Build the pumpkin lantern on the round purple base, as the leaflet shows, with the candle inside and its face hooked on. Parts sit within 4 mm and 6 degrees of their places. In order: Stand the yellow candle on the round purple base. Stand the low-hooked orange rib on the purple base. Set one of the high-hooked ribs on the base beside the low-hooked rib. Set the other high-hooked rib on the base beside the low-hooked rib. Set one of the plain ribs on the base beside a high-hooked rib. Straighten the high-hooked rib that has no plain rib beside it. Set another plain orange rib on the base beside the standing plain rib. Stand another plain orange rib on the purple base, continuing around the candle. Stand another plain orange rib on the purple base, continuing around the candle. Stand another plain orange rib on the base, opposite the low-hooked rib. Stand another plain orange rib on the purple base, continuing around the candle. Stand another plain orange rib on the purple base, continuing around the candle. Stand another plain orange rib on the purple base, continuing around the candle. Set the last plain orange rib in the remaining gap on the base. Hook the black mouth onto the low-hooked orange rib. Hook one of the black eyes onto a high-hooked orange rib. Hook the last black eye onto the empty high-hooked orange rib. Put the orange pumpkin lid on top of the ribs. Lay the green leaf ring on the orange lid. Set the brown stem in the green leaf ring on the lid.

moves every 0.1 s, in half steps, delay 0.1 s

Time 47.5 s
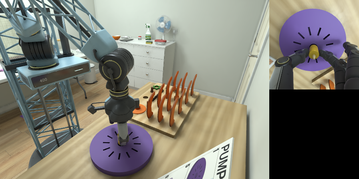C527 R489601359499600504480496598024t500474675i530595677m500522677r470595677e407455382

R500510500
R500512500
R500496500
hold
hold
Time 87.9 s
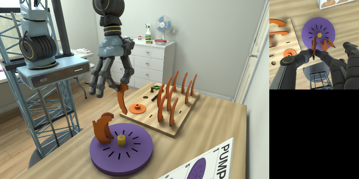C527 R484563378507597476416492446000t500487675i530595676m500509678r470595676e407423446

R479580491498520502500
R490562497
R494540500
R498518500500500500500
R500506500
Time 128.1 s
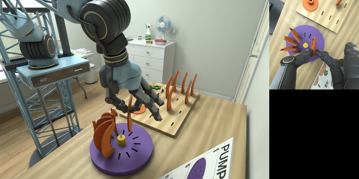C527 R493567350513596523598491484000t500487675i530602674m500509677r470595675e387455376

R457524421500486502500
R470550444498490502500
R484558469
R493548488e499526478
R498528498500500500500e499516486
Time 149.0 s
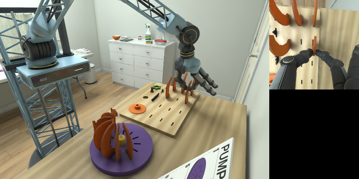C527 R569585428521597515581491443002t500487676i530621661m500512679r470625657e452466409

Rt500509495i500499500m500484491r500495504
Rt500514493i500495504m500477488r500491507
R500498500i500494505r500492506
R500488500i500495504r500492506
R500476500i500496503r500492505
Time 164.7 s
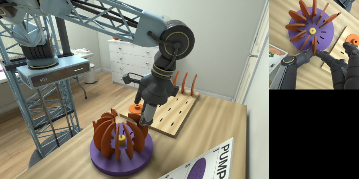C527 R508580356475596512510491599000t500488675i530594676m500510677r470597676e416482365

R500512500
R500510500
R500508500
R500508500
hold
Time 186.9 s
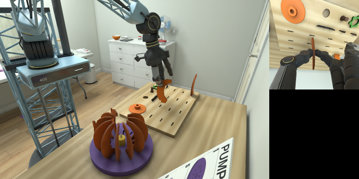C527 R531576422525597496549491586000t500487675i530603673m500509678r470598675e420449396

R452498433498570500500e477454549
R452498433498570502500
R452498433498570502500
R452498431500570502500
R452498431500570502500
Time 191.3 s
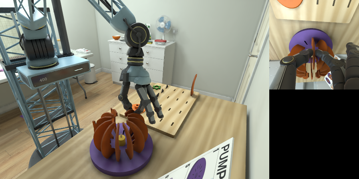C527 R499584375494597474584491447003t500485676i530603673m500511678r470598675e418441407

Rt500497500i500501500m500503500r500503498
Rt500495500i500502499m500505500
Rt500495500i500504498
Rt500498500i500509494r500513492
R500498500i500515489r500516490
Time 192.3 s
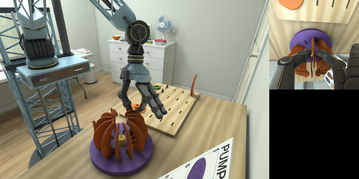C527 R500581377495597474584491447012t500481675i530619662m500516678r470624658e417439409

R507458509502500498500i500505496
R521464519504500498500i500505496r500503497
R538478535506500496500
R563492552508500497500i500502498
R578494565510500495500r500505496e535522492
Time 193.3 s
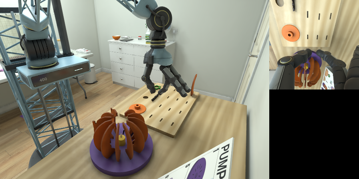C527 R530573403503599489583491445012t500481675i530622659m500516678r470624657e429445409

R587498576513500491500
R587496576513500491500
R587496576515500491500e548538499
R587496576515500491500e550540499
R587498574513500491500e550542503
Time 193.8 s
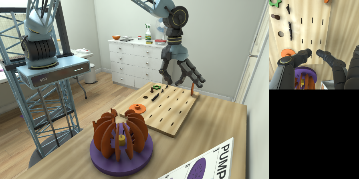C527 R552573422509600500583492444012t500481675i530622659m500516678r470624657e442455410

R589498576513500489500
R587498576513500489500
R587496576513500491500
R585496576513500491500
R578498567511500491500e547544515
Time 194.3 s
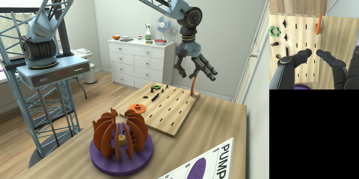C527 R575572442516598511582493443012t500481675i530622659m500516678r470624657e456466415

R563500554509500491500
R540508535506500494500
R521516517504500496500
R508514505
hold
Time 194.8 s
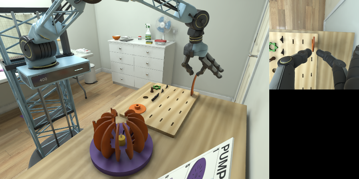C527 R585574450520597516582492443012t500481675i530622659m500516678r470624657e463473417

hold
hold
hold
hold
R498510500t500499501m500502500
R498522500
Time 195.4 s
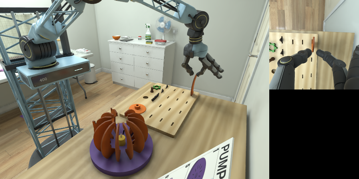C527 R585575450520597516582492443013t500481675i530622659m500517678r470624657e463473417

R498540500500500498500
R500546502
R498544500
R498532500
R500516500
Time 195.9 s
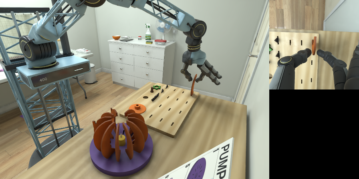C527 R584585450521597516582491443015t500480676i530622659m500518678r470624657e465476416

hold
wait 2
R498500500
hold
Rt500504500i500502498m500496500
Rt500506500m500495500
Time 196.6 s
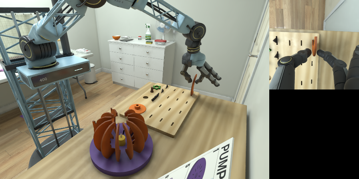C527 R584585451521596516582491443014t500480676i530622659m500518678r470624657e465476417

Rt500506500m500495500
Rt500506500i500503497m500495500
Rt500506500m500495500
Rt500506500m500494500
Rt500504498m500494497r500499501
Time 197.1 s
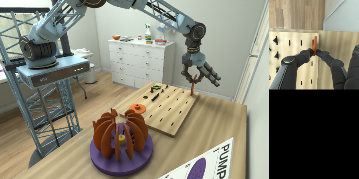C527 R584585451521596516582491443002t500488677i530621661m500512679r470624657e465476417

Rt500508495i500500499m500485492r500494505
Rt500514492i500496503m500477488r500493506
Ri500494505m500477488r500492506
R500492500t500515493i500495504r500492506
R500480500i500496503r500492506
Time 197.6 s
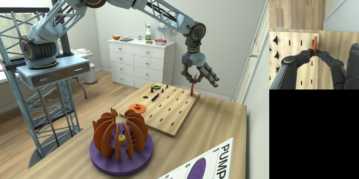C527 R584585451521596516582491443000t500489675i530613667m500511678r470615664e465476417

R498462500500502500500i500496502r500492505
R494446500500504500500i500497502r500492505e484476501
R478442499500512500500i500498501r500492505e470458502
R454446497500522500500i500495503r500492505e453434507
R426460495500536500500i500495503r500492504e437412518
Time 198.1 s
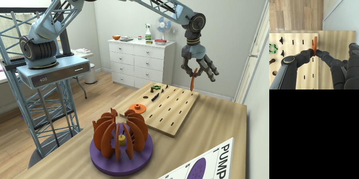C527 R580573450522596514577491436000t500489675i530607670m500511678r470603672e458467418

R404478496500548500500e426404531
R390494495500556502500i500496502r500496502e423404545
R386498497500558502500r500496502e424408557
R384498494500560502500e426412565
R380500492500562502500i500497501e427422573
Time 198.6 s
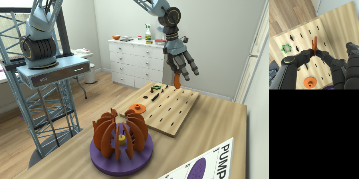C527 R554571449527596502539491408000t500489675i530601674m500511678r470595676e439443429

R381500486500566502500e427430575
R381498480500568502500i500497501e431440572
R386498469500570502500i500496502e436450564
R395498455500572502500e444462555
R403500444500572504500e453472543
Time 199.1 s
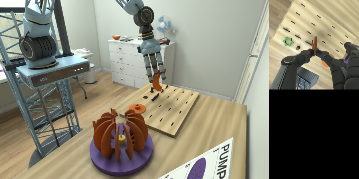C527 R524571442524596488480492402000t500489675i530596676m500511678r470595677e421428446

R412500430500572504500e464480530
R421500419498572504500e473486516
R430500407498572502500
R440500398500570502500
R451500391500568502500
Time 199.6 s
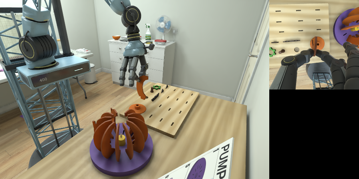C527 R504571421511597477426493433000t500489675i530595676m500511678r470595677e413424450

R459500385498566502500
R461500385498564502500
R463500385500562502500
R463500385500562502500
R467506394498556502500
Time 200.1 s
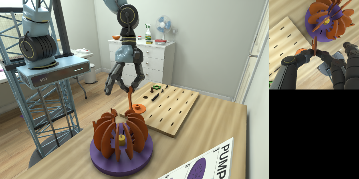C527 R494571392496597476402492484000t500489675i530595676m500511678r470595677e417427444

R473522418498546502500
R482536443498532500500e543522487
R490542469498516500500e542520503
R497532488498506500500e533514512
R498516500e519508511
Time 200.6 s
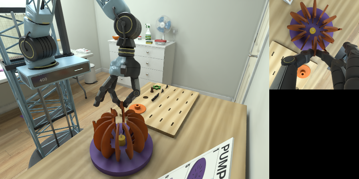C527 R489578379490597477401492509000t500489675i530595676m500511678r470595677e426432441

R500504500
hold
hold
hold
R500502500
R502508500498498502500e513504509
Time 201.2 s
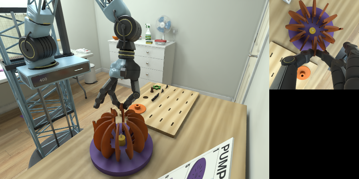C527 R489579379490597476401492509000t500489675i530595676m500511678r470595677e427432442

R502512500e519508513
R502512502e517508513
R498510500e513506511
R498508498e513506509
R500510500e513506511
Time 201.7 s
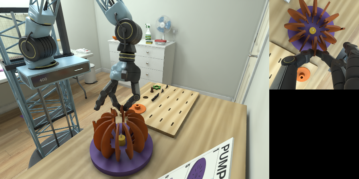C527 R489582379489596476401491508000t500489675i530595676m500511678r470595677e431433445

R500510500e513506511
R500510500e513506511
R500510500e513506509
R500512500e513508509
R498510500e513506511
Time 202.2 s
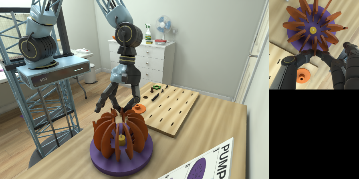C527 R490585379489596476401491508000t500489675i530595676m500511678r470595677e435435447

R498510500e513506511
R500500500e498500496
hold
hold
hold
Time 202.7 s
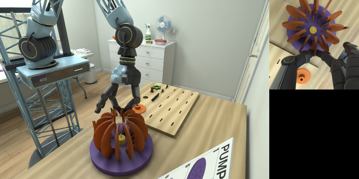C527 R490585379489596476401491508000t500489675i530595676m500511677r470595677e435435448

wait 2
Rt500508497m500487495
Rt500501500m500499500
Rt500499500m500501500
hold
Rt500499499m500500499
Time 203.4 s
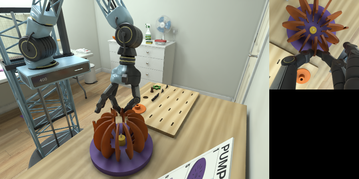C527 R490585379489596476401491508003t500487675i530595676m500513678r470595677e435435447

R498500500t500499499
Rt500496500m500503500
Rt500495500
Rt500496500i500502499m500503500r500502499
Rt500497500i500515492m500501500r500516491
R500498500i500519489r500522487
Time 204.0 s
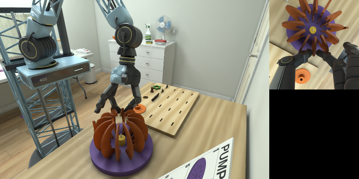C527 R489585379489596476401491508011t500482675i530599675m500516678r470599675e435435447

R500492502i500516490r500522486
R500486504i500514490r500515489e497496516
R499480508i500512491r500509493e497494522
R501472510i500509493e491490521
R501456508r500503497
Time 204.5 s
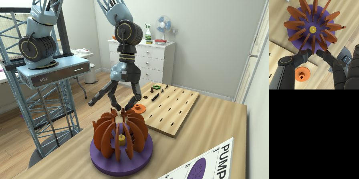C527 R490581380489596476401491508012t500482675i530623659m500516678r470623658e433434451

R500448506i500502498
R500452502
R500470500
R502486500
R500496500
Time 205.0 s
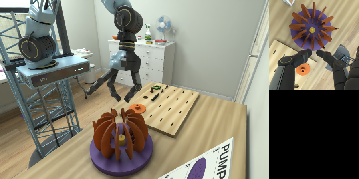C527 R490571381490596476401491508012t500482675i530624657m500516678r470625657e428430453

hold
hold
hold
R500490502500498500500t500496500m500504500
R504482506500492500500t500492500m500508500
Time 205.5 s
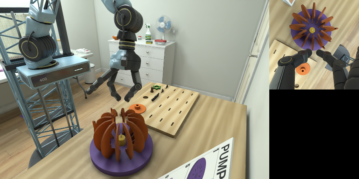C527 R490571381489596475401491508013t500481675i530624657m500517678r470625657e427430453

R509484515502474500500t500489500m500511500
R514496525504454500500t500488500m500511500
R518506531504440500500t500488500m500511500
R520512535504434498500t500488500m500511500
R520514535506430500500t500488500m500512500
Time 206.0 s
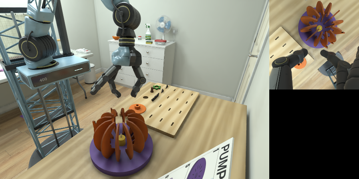C527 R494570387499597475406491468045t500465675i530625657m500533678r470625657e421427452

R522514535506430500500t500488500m500512500
R522514535506430500500t500488500m500512500
R522514537504430500500t500488500m500512500
R522514535504430502500t500487500m500512500
R522514535504432502500t500487500m500512500
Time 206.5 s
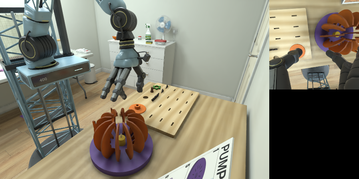C527 R499574397511598482442492419080t500448676i530625657m500551678r470625657e418426447

R524514534504432502500t500487500m500511500
R522514535504430502500m500508500
R524514536504430504500
R524514536504430504500
R524514536504432504500
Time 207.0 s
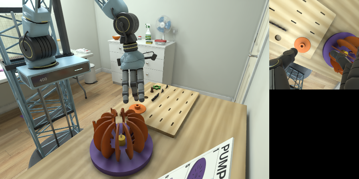C527 R506577406515599493500493400103t500436676i530625657m500562678r470625657e418428439

R522514535502432504500
R524514536502430504500e509516458
R524514536500430504500e511520457
R524514534500430504500e515520459
R524514536500432502500
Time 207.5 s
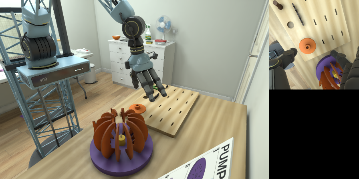C527 R511581415512599501558494419104t500435676i530625657m500562678r470625657e421432430

R526514536500432502500
R524516536498432504500
R524514536498430504500
R524514538498430502500
R524514536498430502500
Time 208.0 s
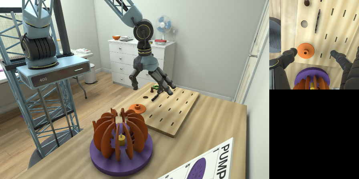C527 R518585425507600506595495468104t500435676i530625657m500562678r470625657e427438423

R526514536496432502500
R526516538496432502500
R526514538496432500500
R522514537496430500500
R524514538496430500500
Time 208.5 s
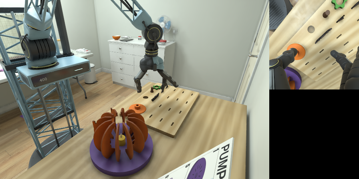C527 R524588434503600505596496529104t500435676i530625657m500562678r470625657e435445418

R524514538496432498500e525530480
R524514538498432498500
R522514533498434498500
R520516533498440498500
R515520523498460498500
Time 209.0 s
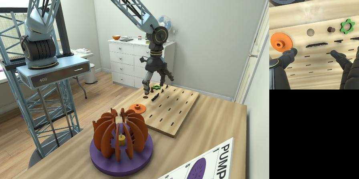C527 R530592443502600503563496577104t500435676i530625657m500562678r470625657e441452414

R507520512498480498500
R502514502
R500504500500498500500
hold
hold
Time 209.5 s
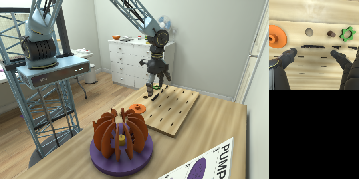C527 R531595445502600503555497583104t500435676i530625657m500562678r470625657e444454413

hold
R500510498
R500522498
R500536498
R498542498500500498500
R498540498
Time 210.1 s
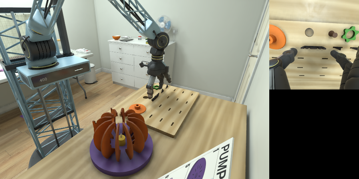C527 R531600444502600503556497583104t500435676i530625657m500562678r470625657e446457413

R500530500
R500514502
hold
hold
hold
